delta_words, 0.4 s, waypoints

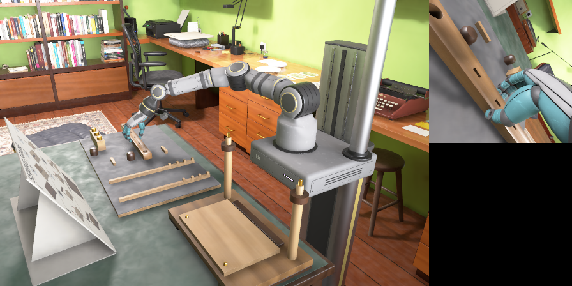R -321 573 1297, -12 97 21, -88 -1 -47, 26, tips 13 20 105, 20 59 105, 5 59 105. Base. Camera 620, 0 42 91, 100 0 0

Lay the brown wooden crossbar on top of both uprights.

R right 23 up 97 near 29 close 15t503528489i498485495m500486494
